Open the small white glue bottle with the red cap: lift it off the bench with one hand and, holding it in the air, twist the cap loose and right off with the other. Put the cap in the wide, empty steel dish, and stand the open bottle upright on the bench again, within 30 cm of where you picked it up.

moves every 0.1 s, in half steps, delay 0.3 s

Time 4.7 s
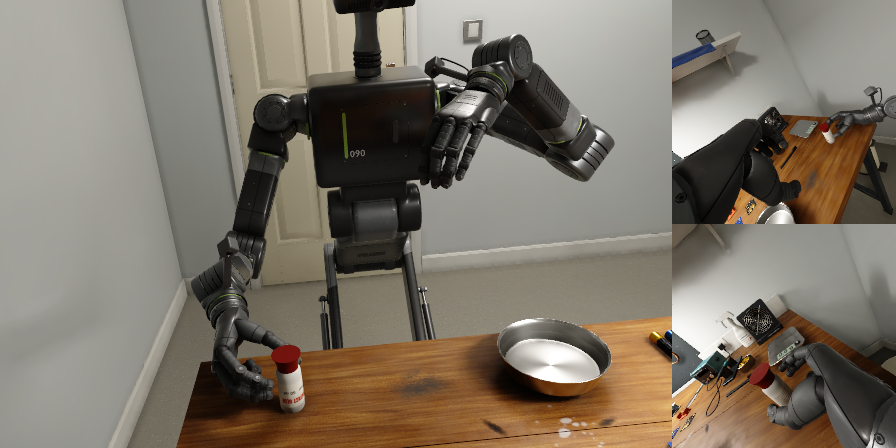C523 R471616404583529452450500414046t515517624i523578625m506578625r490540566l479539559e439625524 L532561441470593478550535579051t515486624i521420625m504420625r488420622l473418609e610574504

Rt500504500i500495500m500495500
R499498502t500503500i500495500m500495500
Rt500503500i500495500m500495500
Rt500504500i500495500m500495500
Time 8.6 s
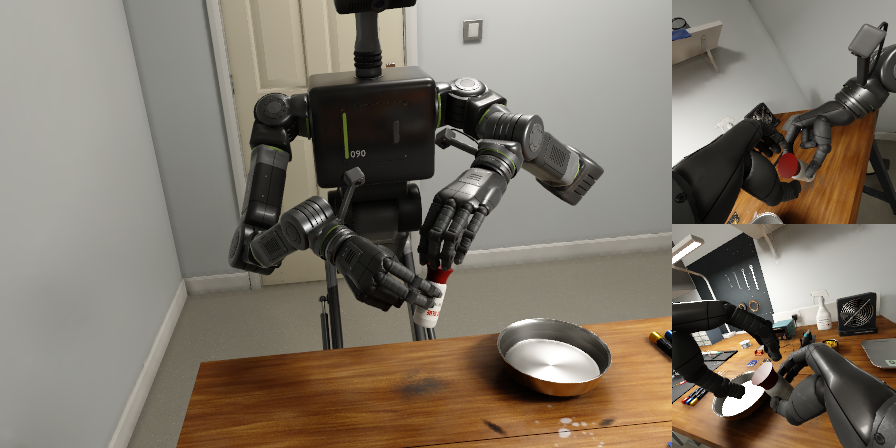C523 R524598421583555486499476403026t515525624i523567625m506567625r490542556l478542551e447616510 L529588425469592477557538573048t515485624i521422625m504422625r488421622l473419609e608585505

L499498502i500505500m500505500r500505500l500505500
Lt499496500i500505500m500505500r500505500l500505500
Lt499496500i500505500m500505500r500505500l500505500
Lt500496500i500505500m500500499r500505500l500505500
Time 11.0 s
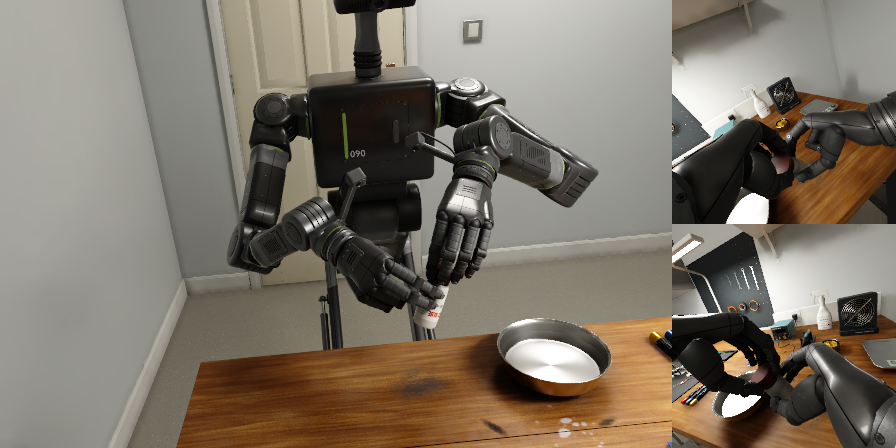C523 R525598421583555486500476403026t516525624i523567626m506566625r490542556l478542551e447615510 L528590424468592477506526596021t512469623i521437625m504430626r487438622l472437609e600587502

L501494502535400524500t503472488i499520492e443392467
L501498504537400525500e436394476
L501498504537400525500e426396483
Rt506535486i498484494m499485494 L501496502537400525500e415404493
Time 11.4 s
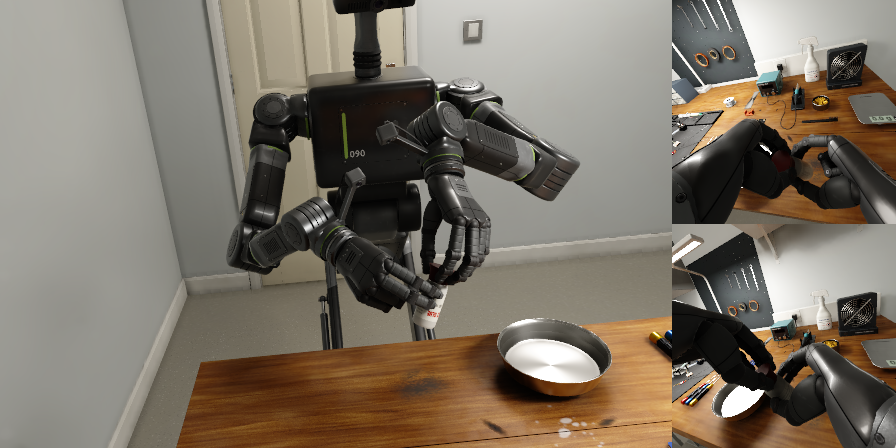C523 R524598421583555486500476403026t515524624i523566625m507566625r490543556l478542551e447615510 L528590424468592476439500579021t517468623i521435625m504430625r487440621l472437609e588572495

L501496504535402524500e408416501
L501496504531414523500e410436508
L501496504526432520500t501472488i498519493e416458512
L501494504515460513500
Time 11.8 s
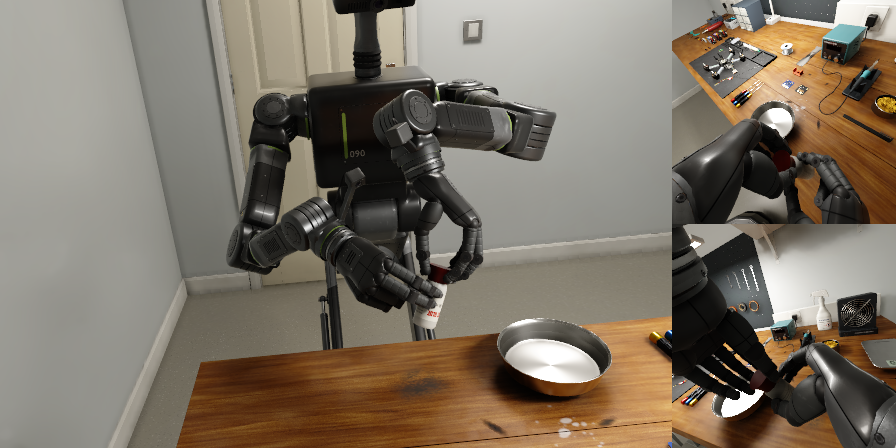C523 R524598421583555486500476403026t513524624i524565625m507566625r490543556l478542551e447615510 L529590423469592476406473519021t517469623i522436625m504430625r487439621l472437609e573553493

hold
Rt508536486m498485494 L501496504501498502500
hold
hold
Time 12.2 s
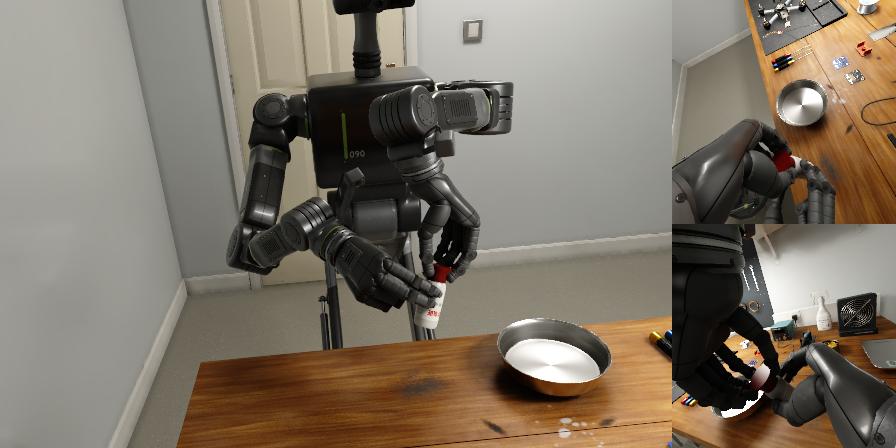C523 R524598421583554486500475403026t513524624i524564625m507566625r490543556l478542551e447616510 L529590423470592476410464476021t517469623i522436625m504431625r487440621l472437609e561548495

L501498504500500500500
Lt500472488m500512495
Rt509536486
hold
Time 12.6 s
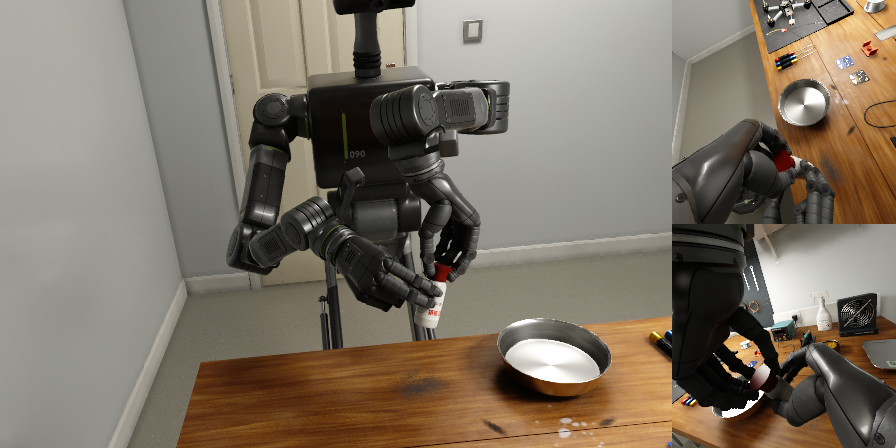C523 R524597421583554486500475403026t513524624i524564625m506566625r490543556l478542551e447616510 L529590423470592476410464476021t517469623i522436625m504431625r487439621l472437609e561548495

Lt500482494i498512496m500507497
L498498506501502504500t500497500i500502500m500501500
L498498506501504504500t500501500i500499500m500499500r500499500l500499500
Li501498500m501498501r500498500l500498500
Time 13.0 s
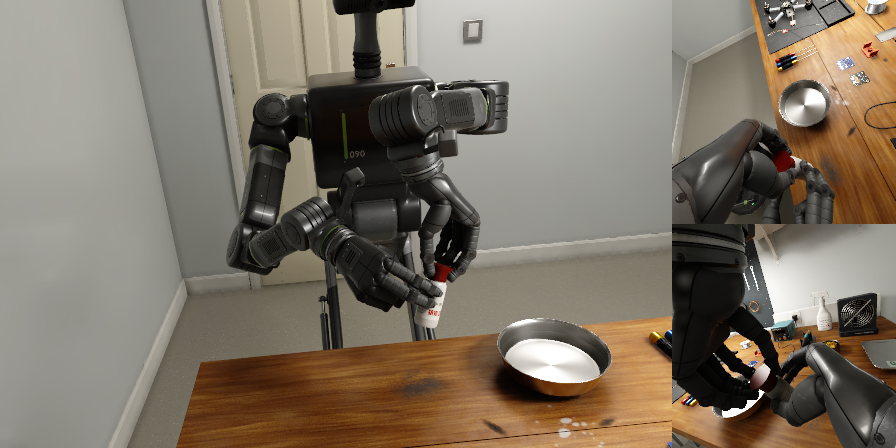C523 R524598422583554486500475403026t514524624i524564625m506565625r490543556l478542551e447616510 L529590423471592476410465475021t517469623i522436625m504431625r487439621l472437609e561548495

L499498504t500500499i500498500m500497500r500497500l500497500
Lt499501499i500498500m500497500r500497500l500497500
Lt498508500i499492500m500493500r500490500l500489500
L499498504t497514500i499486499m500490500r500486500l500486500
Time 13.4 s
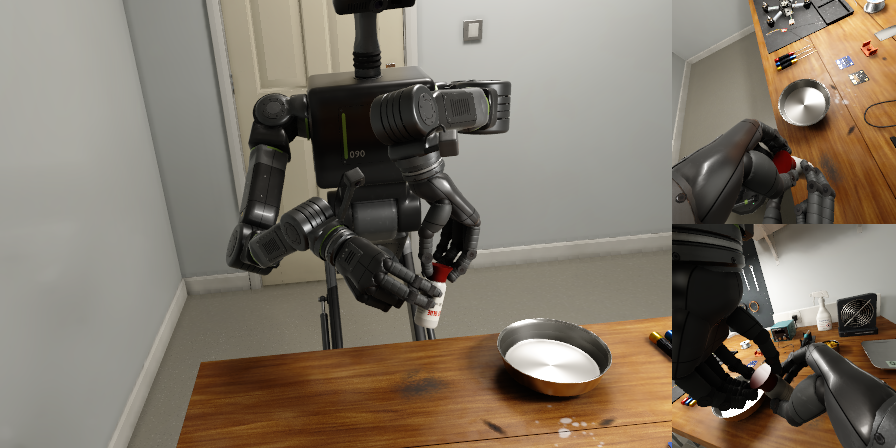C523 R524598421583554486500475403026t515524624i524565625m506565625r490543556l478542551e447616510 L529590423469592476410464476026t518472624i523434625m504429626r487438621l472436609e562548495

L499498504496510499500t496514500i498488499m500493499r500486500l500487500
L499498502490532493500t498507501i499494500m500498500e538488498
L501498502481556486500t499501501i500500501
L501496504472580482500m500502500
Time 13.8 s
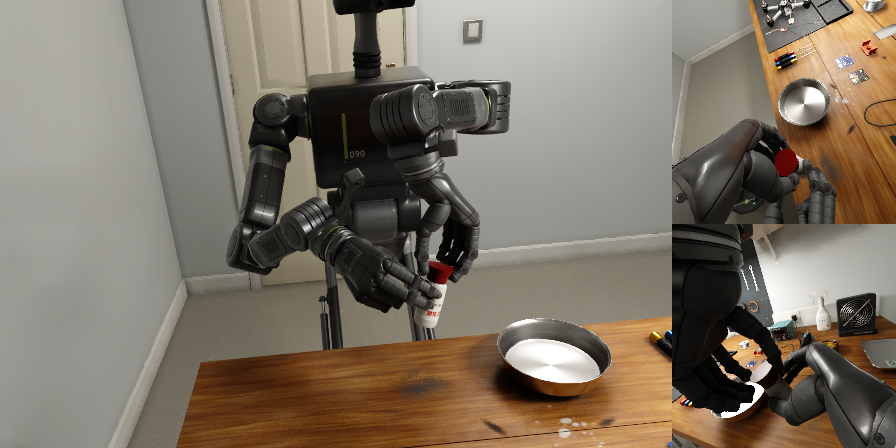C523 R524598421583554486499476403026t519524624i524566625m506564625r490543556l478542551e447616510 L529590424469592477410464477045t516482624i522423625m504421626r487427621l472423609e562547495

Rt502536486i498482494m500487494 L501498504467596476500i500501500
L501498504466604474500e603504510
L498498506464608473500
Rt501535486 L498496506463610475500
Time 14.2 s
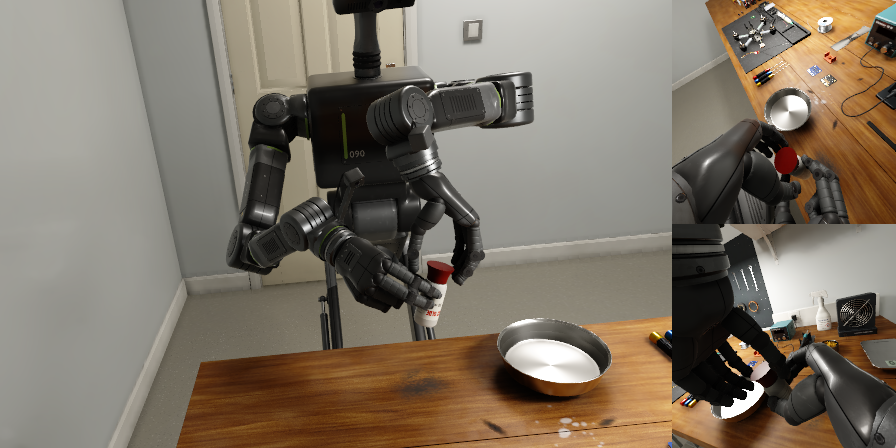C523 R524598421583554486499476403026t519524624i523566625m506564625r490543556l478542551e447616510 L528589423469592476406474522050t515486625i521421626m504421625r487421621l472419609e579544495

L500498506464608473500
L500500506462608473500
L500500506463604475500t500496499i500504500m500504500r500504501l500504500
L501500504467596478500t500495499i500505500m500505500l500505500
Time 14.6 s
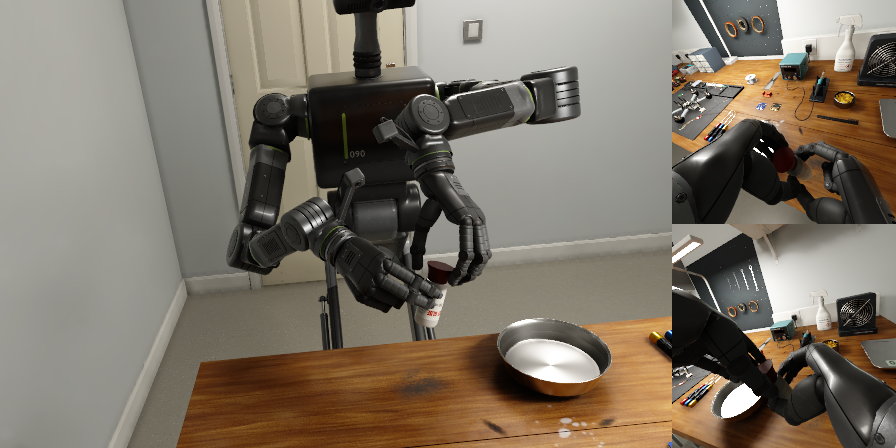C523 R524598421583554486499476403026t518524624i524566625m507565625r490543556l478542551e447616510 L528589424469592477446503584050t515486625i521421625m504421625r487421621l472419609e600546499

L501498502471586479500t500495500i500505500r500505500l500505500e543494525
L499498502476574483500t500496500i500505500m500505500r500505500l501505500
Rt501535486i498483494 L499496502479562486500t500496500i500505500m500505500r500506500l501505500
L500496500482550489500t500496500i500505500m500499500r500505500l500505500
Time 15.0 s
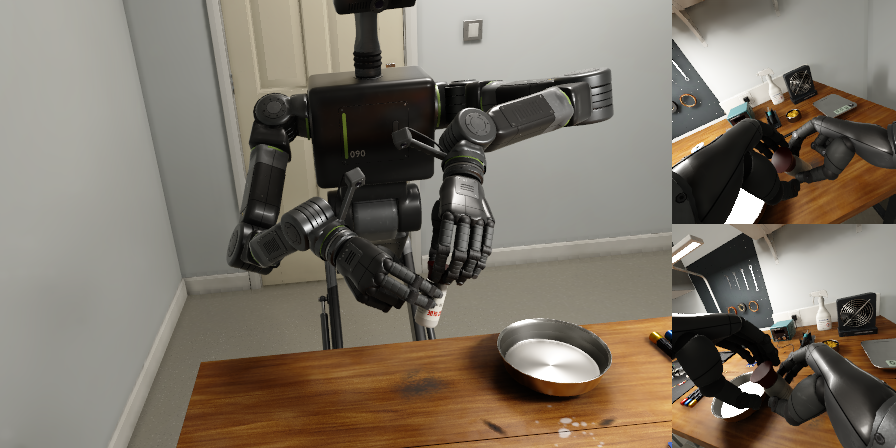C523 R524598421583555486499476403026t518524624i524566625m507565625r490543556l478542551e447616510 L528590425469592477515529595042t515482624i521425625m504425625r487424622l472423609e613548505

L500496500486536492500t500496500i500505500m500498500r500505500l500505500
Lt500496500i500505500m500498500r500506500l500505500
Lt500496500i500505500l500505500
Lt500496500i500501500r500506500l500505500
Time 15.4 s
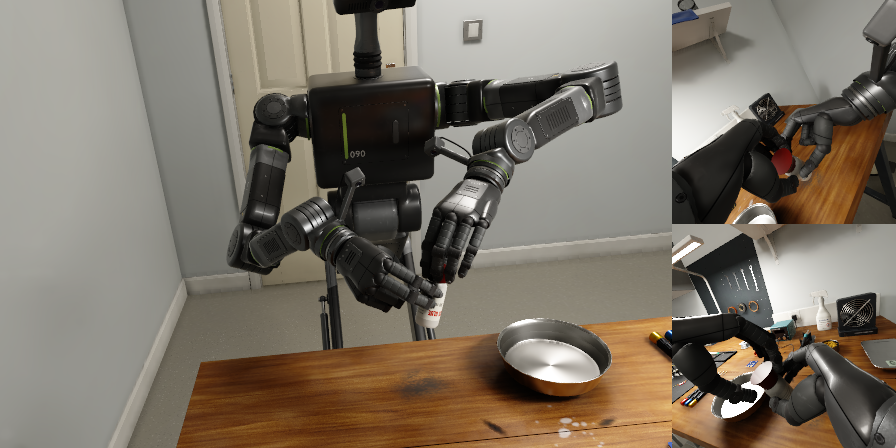C523 R524598421583554486499476403026t516525624i524566625m507566625r490543556l478542551e447616510 L529590425468592477556538574033t515477624i521431625m504426625r487431622l472430609e615547507

Lt500496500i500499500r500506500l500505500
Lt500497499i500504499m500501500r500500499l500499500
Lt500494498i500508498m500502499r500498500l500498500
Lt500493498
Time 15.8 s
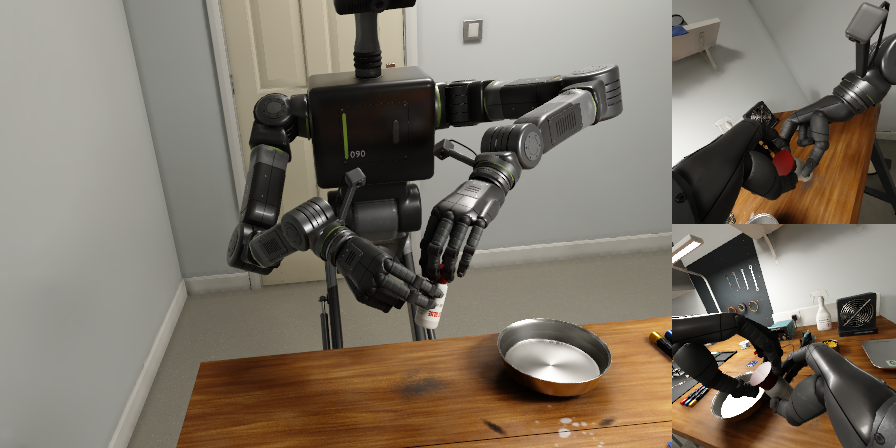C523 R524598421583555486499476403026t515525624i524566625m507566625r490543556l478542551e447616510 L529590425468592476557538573030t515474624i521432626m504426625r487437622l472435609e615548507

L499498502503488503500i499508498m500502499e490472499
L499498504510472507500
L497496503514460510500t501493498
L497496503520446512500t502492498m500501500
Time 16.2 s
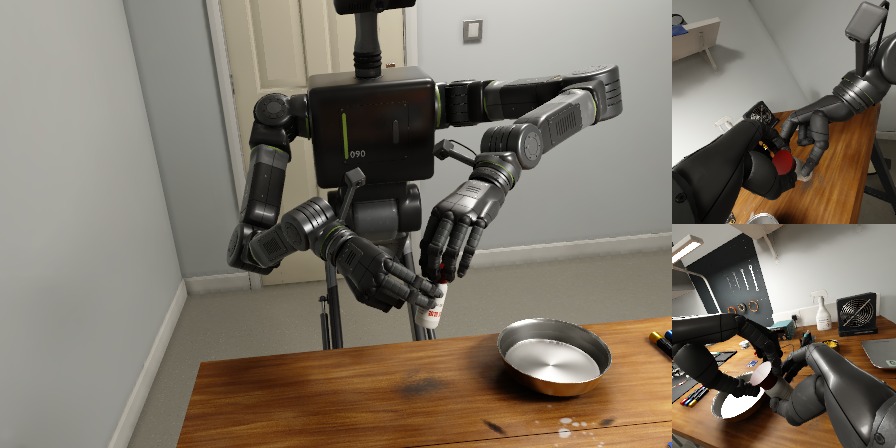C523 R524598421583555486499476403026t515525624i524566625m507566625r490543556l478542551e447616510 L529590425468592477557538573027t515472624i522433625m504428624r487436622l472434609e615546507

L498496501522432517500i500508498
L498496499526422520500
L500496500531410523500t502491498i500509498m500501500e450488478
L500496500534400526500t502489498i499510498m500502500
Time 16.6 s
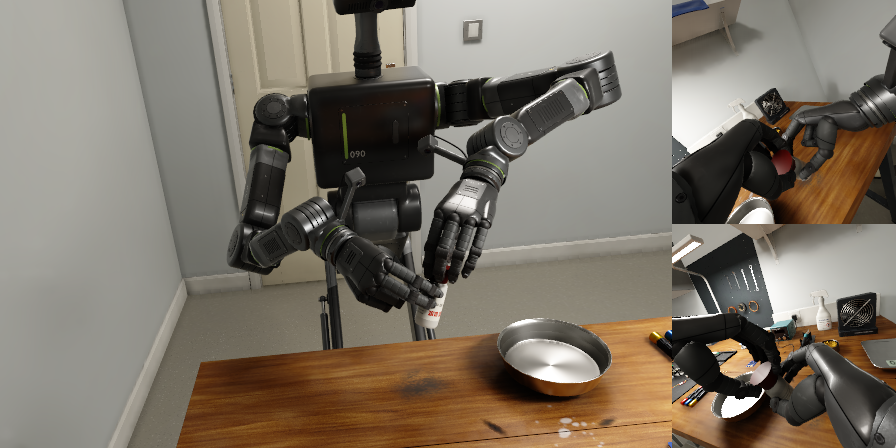C523 R525598421583555486499476403026t515525624i524566625m507566625r490543556l478542551e447616510 L528590425469592477529532590025t514471623i521433625m504429624r487436622l472434609e612543506

L500496500536392527500t502487497i499512497
L500496500538392527500t503485496i499513496m500503499
L499496502539392525500t503484495i499514496m500503499
L501498502539392525500t503483495i499515496m500505499r500501500l500502500
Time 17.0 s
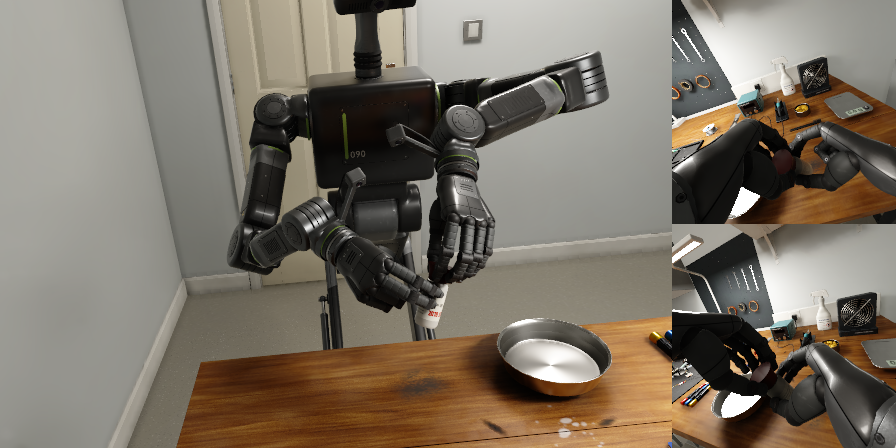C523 R524598421583555486499476403026t515525624i524566625m507566625r490543556l478542551e447616510 L528590424468592476464511593025t515471624i522434626m504429625r487436622l472434609e599540501

L503498503539392525500
Rt505535486i497484495 L503498503536396527500
L503498505533408524500
L503498505526426518500
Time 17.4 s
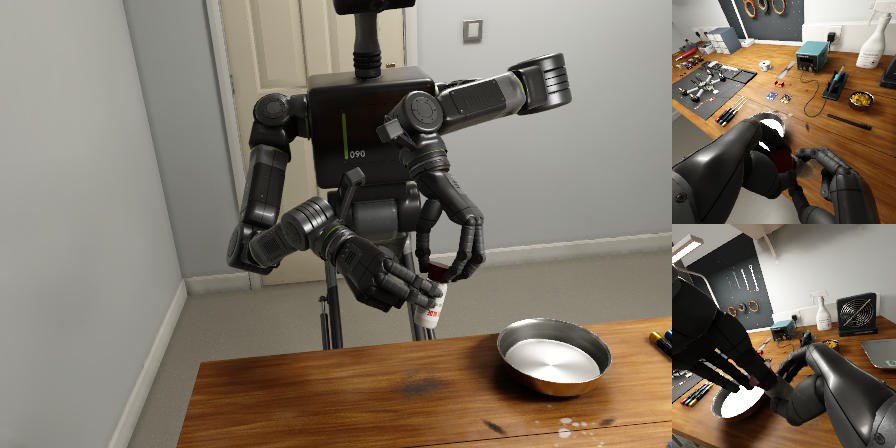C523 R524598421583555486499476403026t515525624i524566625m507566625r490543556l478542551e447616510 L528589423468592476411480541023t516470624i522434626m504430625r487437622l472435609e579541496

L503498505516458511500
L503498505505484504500
hold
Rt508536486m498485494
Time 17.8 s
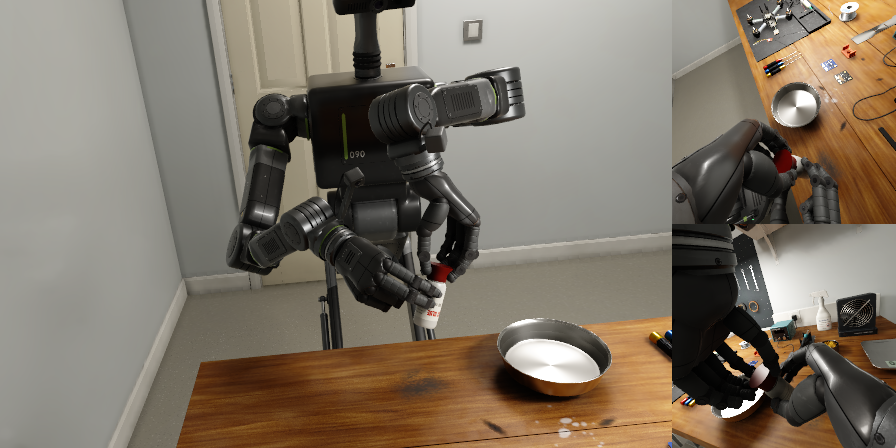C523 R524598421583555486499475403026t514524624i524565625m507566625r490543556l478542551e447616510 L529590424469592477409464479023t516471624i522434626m504431625r487437622l472436609e562544495

L503496503500502500500
hold
Lt500483495
L501498502500500500500
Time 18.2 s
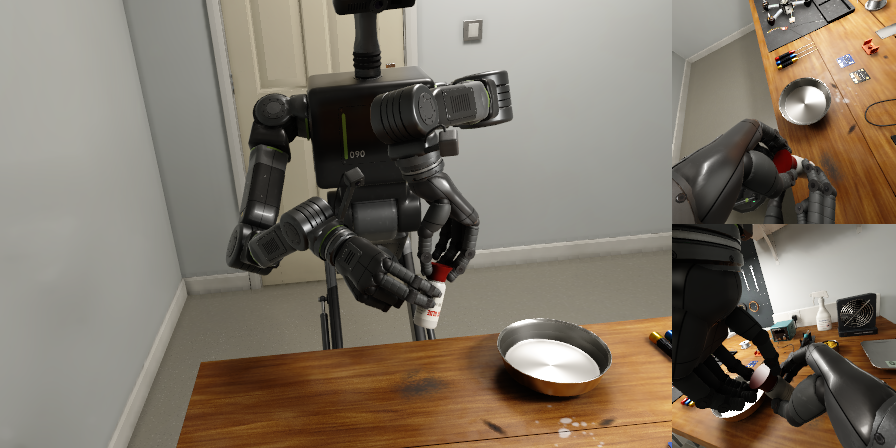C523 R524598421583555486500475403026t514524624i524565625m506566625r490543556l478542551e447616510 L529589424469592476410463475023t517471624i522434626m504431625r487437622l472436609e562544495

hold
hold
hold
L503496503498504499500t499489497i498510497m500502499
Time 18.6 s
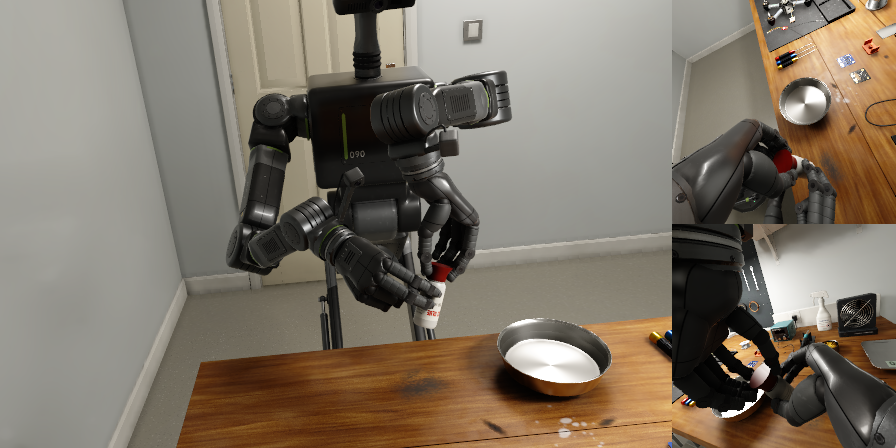C523 R524598421583554486500475403026t514524624i523565625m505566625r490543556l478542551e447616510 L529590424469592477411463474023t517471624i522434626m504431625r487437622l472436609e561545495

Lt500497500i500502500m500501500
Rt509536486m500485494 Lt500501500i500499500m500499500r500499500l500499500
Lt500501500i500499500m500498500r500498500l500498500
Lt499501500i500498500m500497500r500497500l500497500
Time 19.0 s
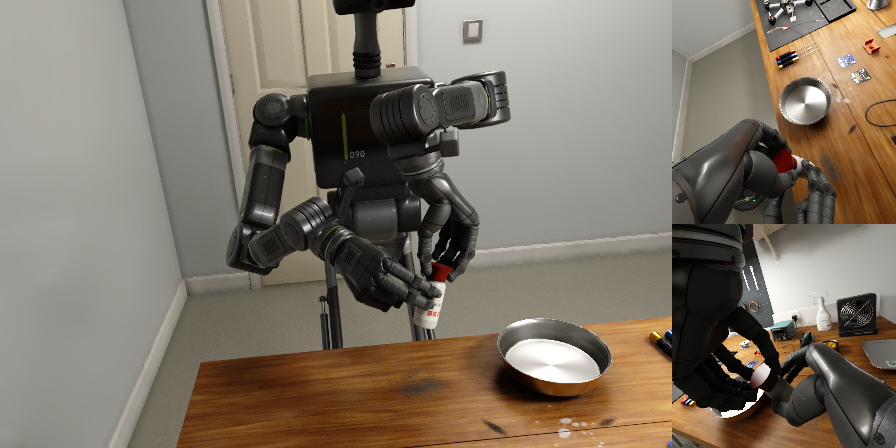C523 R524598421583554486500475403026t514524624i523565625m505566625r490543556l478542551e447616510 L529589424469592476410463475024t517472624i522434626m504431625r487437622l472436609e561545495

L504498501498508499500t499502500i500498500m500497500r500497500l500497500
L504498501491526493500t498507499i500492499m500493500r500491500l500491500
L504496501482550489500t498513499i499487498m500490500r500486500l500486500
L501496502472576482500t498510500i499491499m500493500r500489500
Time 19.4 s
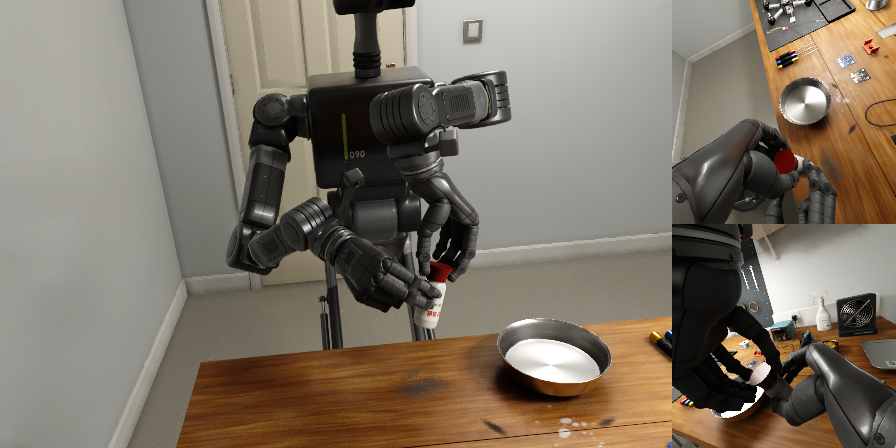C523 R524598421583554486499475403026t517524624i523566625m506565625r490543556l478542551e447616510 L528590424469592477410463476030t517475625i523430626m504428625r487435622l472433609e562544495

Rt501535486i498482494m500487495 L501496502467592478500i499496500m500498500r500493500
L501498504464602473500t500501500
L501496504464608473500
L500498506464610473500
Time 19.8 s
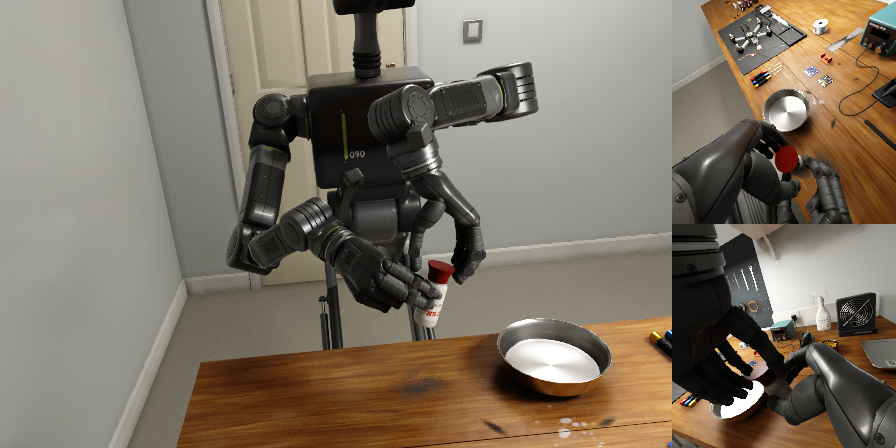C523 R524598421583554486499476403026t520525624i523567625m506564625r490543556l478542551e447616510 L528589424469592476407475525051t515486624i522420625m504420625r487422622l472420609e577541496

L500498506464608473500
L500498506461608475500
Rt500535486m499486494 L501500504461608475500t500498500i500502500m500502500r500503500l500502500
L501498504465598476500t500495500i500505500m500505500r500505500l500505500
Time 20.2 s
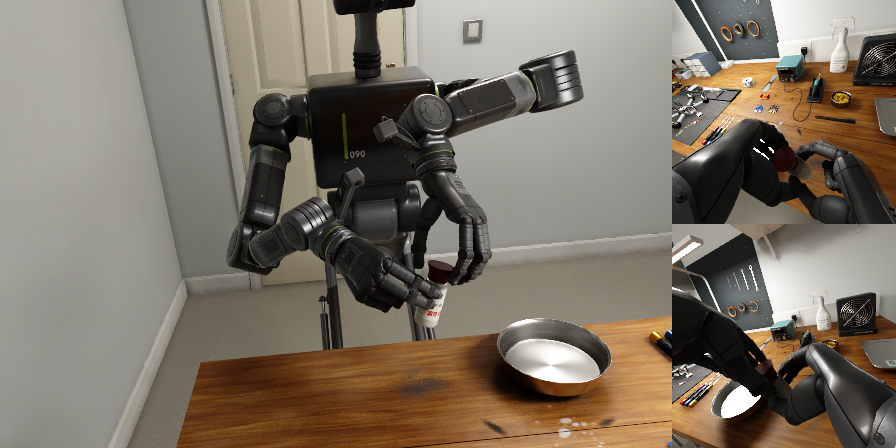C523 R524598421583554486499476403026t519525624i523567625m506565625r490543556l478542551e447616510 L528589424469592477449504586050t515485624i521421625m504421625r487421622l472419609e597540500

L501500502471588479500r500505500e543498523
L499500504476576483500t500496500i500505500m500505500r500506500l500505500
L500496500479560486500t500496500i500505500m500505500r500506500l500505500
L500496500482548489500i500505500m500499500r500506500l500505500
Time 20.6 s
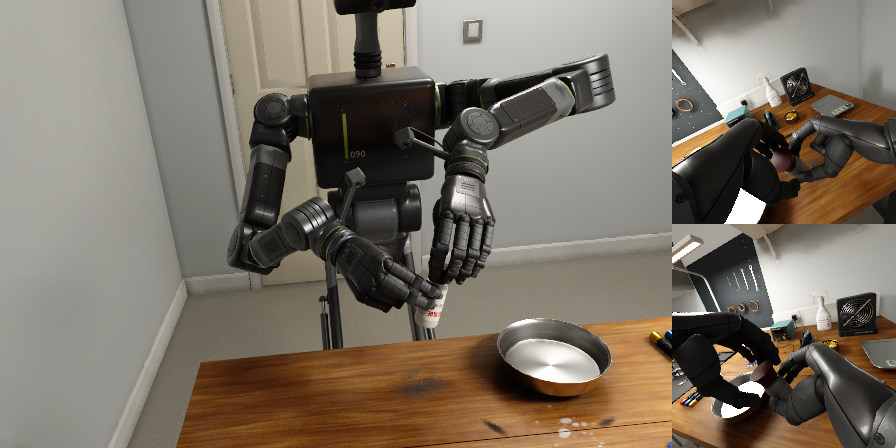C523 R524598421583555486499476403026t517525624i523567625m505565625r490543556l478542551e447616510 L529590425469592477518529594042t515482624i521424625m504424625r487425622l472423609e611542506

L500496500484540489500t500497500i500505500r500506500l501505500
L501498502490528493500t499497500i500505500r500506500l501505500
Lt499497500i500506500m500499500r500506500l500505500
Lt500496500i500501500r500506500l500505500
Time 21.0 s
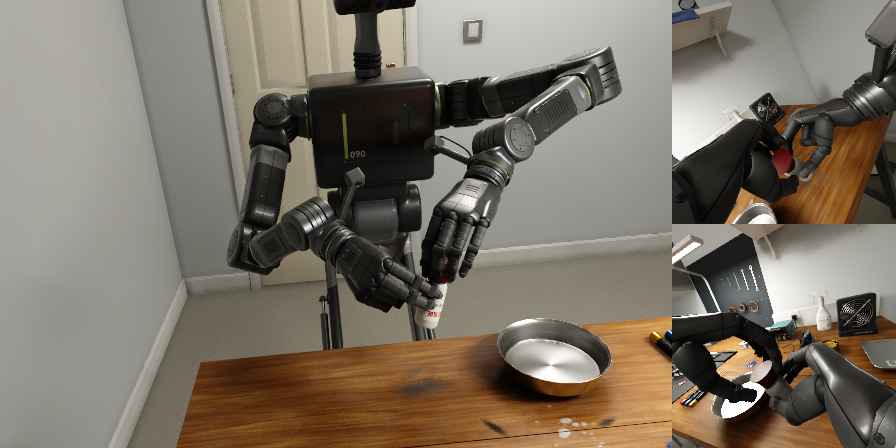C523 R524598421583554486499476403026t516525624i523567625m505565625r490543556l478542551e447616510 L529590425469592477553537576036t516478624i521430626m504425625r487432622l472429609e613541507

Lt500496500r500506500l500505500
Lt500496500r500506500l500505500
Rt501535486 Lt500496500r500506499l500505500
Lt500496500r500506499l500505500
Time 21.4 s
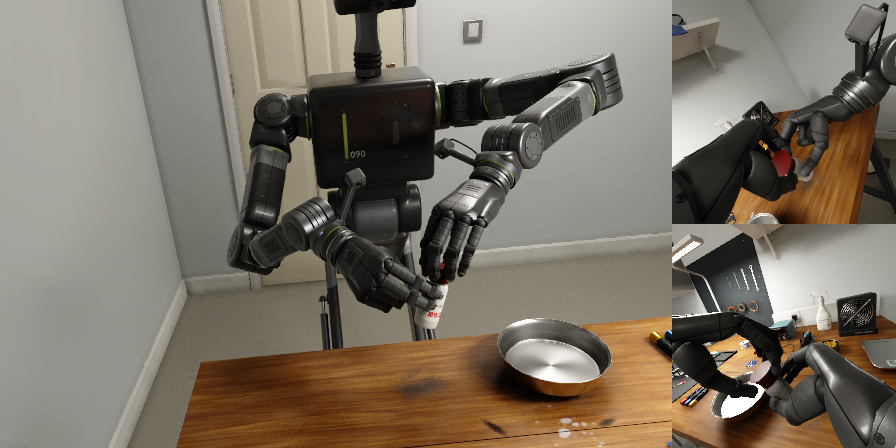C523 R524598421583555486499476403026t516525624i523567625m505565625r490543556l478542551e447616510 L529590425469592477558538572031t515474624i522432626m504424625r487439622l472435609e614543507

L499496502500498500500t500496500r500506499l500505500
L499496502505484504500t500495499i499505499m500501500r500490500l500492500
L497496503510470507500t501488496i499509497m500504499e492478500
Re498498499 L497496503512462510500t501484495i499511497m500505499e495502496
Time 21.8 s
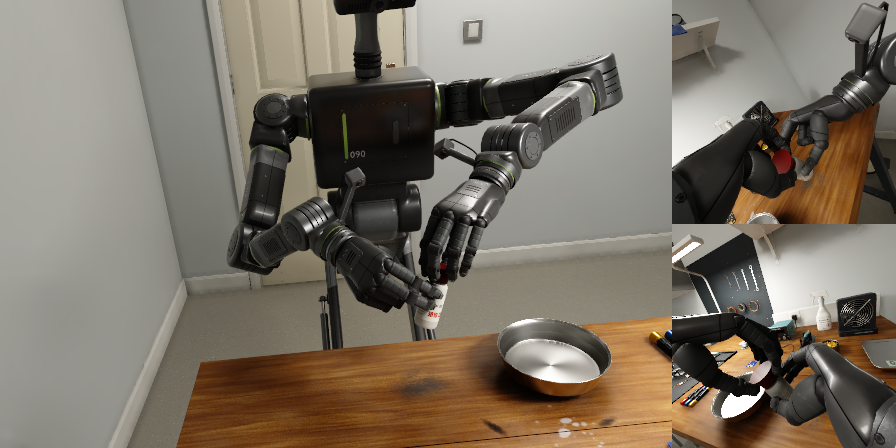C523 R524598421583555486499476403026t515525624i523567625m505566625r490543556l478542551e447616510 L529590425469592477557538573028t515471624i522431626m504424625r487445622l472441609e614543507

L498498501517450513500t501492498i499507499m500502500
L500498500522432517500t501495499
L498494499526420520500t501492498i499509498
L498494499529408523500t501489496m501502499
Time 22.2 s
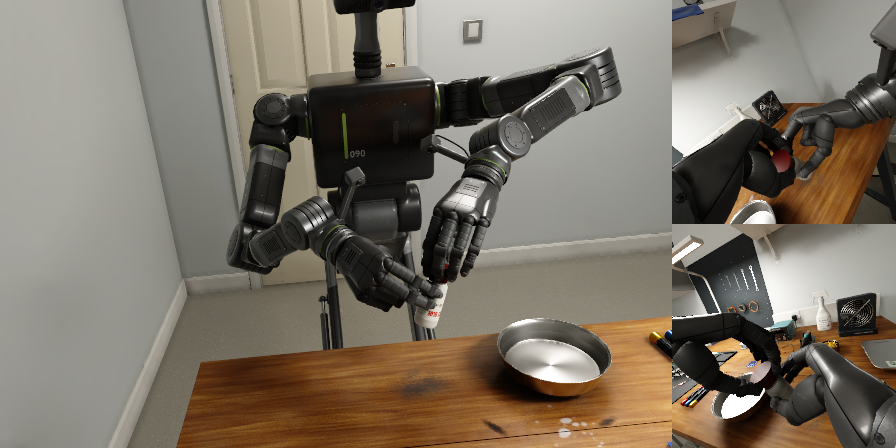C523 R524598421583555486499476403026t515525624i523567625m505566625r490543556l478542551e447616510 L529590425469592477535533588024t515468624i521433625m504427625r487434622l472432609e613542507

L500496500534400526500t501486496i500510497
L500496500538392527500t501489496i500509497
L502496501538392527500t501488496i499510497
L502496501539392525500t501490497i499509498
